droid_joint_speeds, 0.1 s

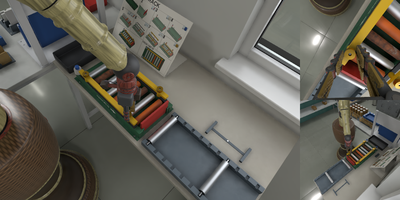R joints 42 11 38 99 0 31 22, 397 -328 915, 0 0 -100, 90 44 0, 35. Torso joints 263. Camera 58 -618 1694, 48 27 -84, 57 -82 6

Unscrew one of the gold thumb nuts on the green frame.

[0.01, -0.08, 0.03, 0.07, 0.03, -0.11, 2.15, 0.74, 0.000]
